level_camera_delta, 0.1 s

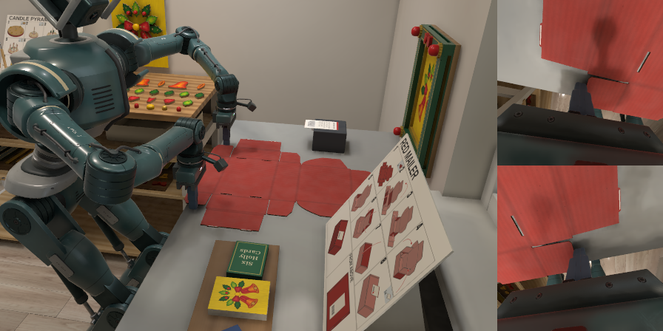R -135 613 982, 1 100 1, -17 1 -99, 0. L -65 614 1383, 0 100 0, -16 0 -99, 0. Base. Camera 1408, 1 45 89, 100 -2 0

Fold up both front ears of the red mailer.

R501485508500500500500 L498484492500500500500 B500500500
